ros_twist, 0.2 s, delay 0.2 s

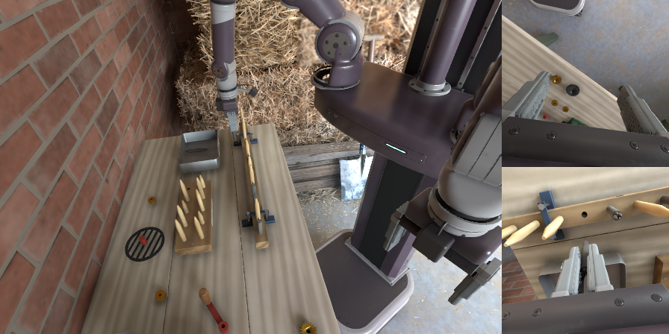R 246 -470 133, -1 1 -100, 46 89 0, 12. L 321 245 275, 0 0 -100, 0 100 0, 94. Base. Camera 624 290 684, -37 -65 -67, -83 56 -9

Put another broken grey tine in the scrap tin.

right_twist: {linear: {x: 0.151, y: -0.129, z: -0.032}, angular: {x: 0.18, y: 0.31, z: 0.00}}
right_gripper: {position: 0.000}
left_twist: {linear: {x: 0.000, y: 0.000, z: 0.000}, angular: {x: 0.00, y: 0.00, z: 0.00}}
left_gripper: {position: 0.094}
cmd_vel: {linear: {x: 0.000, y: 0.000}, angular: {z: 0.00}}
